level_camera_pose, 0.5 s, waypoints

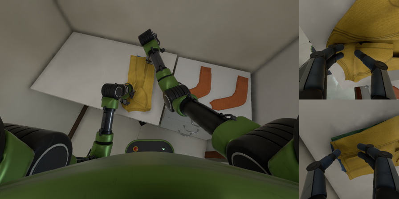R 15 696 614, 0 100 0, -37 0 -93, 39, tips 0 -29 145, 12 27 146, -12 28 146. L -131 755 334, 0 100 1, 62 -1 79, 24, tips 0 21 146, 12 -20 147, -12 -20 147. Base. Camera 1572, 0 91 40, 100 0 0
R504674403500600500463500407039t500500500i500500500m500500500 L467689333500600501562499579024t500500500i500500500m500500500 B500500500

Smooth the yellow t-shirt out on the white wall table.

R504674404500600500463500407040 L461678340500600501582500558026
